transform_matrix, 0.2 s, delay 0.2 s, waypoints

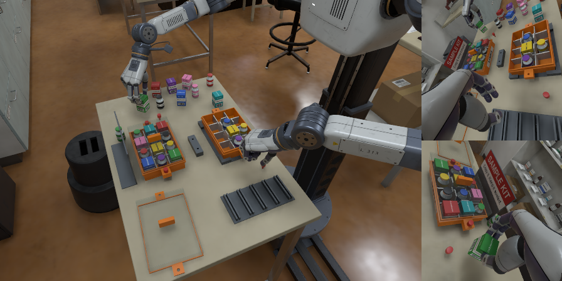R 636 -286 113, 2 1 -100, 73 69 2, 30, tips 15 24 124, 24 70 125, 6 69 125, -9 40 59, -21 40 54. L 428 174 150, 2 -2 -100, -50 86 -3, 23, tips 15 -28 124, 24 -66 126, 6 -66 125, -10 -41 65, -21 -39 59. Base. Camera 769 579 761, -30 -62 -72, -90 43 0
right matrix: -0.686 0.727 0.018 0.636 0.728 0.686 0.009 -0.286 -0.006 0.020 -1.000 0.113; gripper: 0.030; thumb: 0.015 0.024 0.124; index: 0.024 0.070 0.125; middle: 0.006 0.069 0.125; ring: -0.009 0.040 0.059; little: -0.021 0.040 0.054
left matrix: -0.865 -0.501 0.017 0.428 -0.502 0.865 -0.024 0.174 -0.003 -0.030 -1.000 0.150; gripper: 0.023; thumb: 0.015 -0.028 0.124; index: 0.024 -0.066 0.126; middle: 0.006 -0.066 0.125; ring: -0.010 -0.041 0.065; little: -0.021 -0.039 0.059
base: 0.000 0.000 0.000

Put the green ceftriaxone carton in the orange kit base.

right matrix: -0.840 0.542 0.010 0.554 0.542 0.840 0.021 -0.202 0.003 0.023 -1.000 0.138; gripper: 0.016; thumb: 0.016 0.038 0.121; index: 0.023 0.063 0.123; middle: 0.006 0.062 0.123; ring: -0.010 0.041 0.057; little: -0.021 0.041 0.051
left matrix: -0.741 -0.671 -0.004 0.467 -0.671 0.741 0.001 0.268 0.002 0.003 -1.000 0.156; gripper: 0.022; middle: 0.006 -0.065 0.125
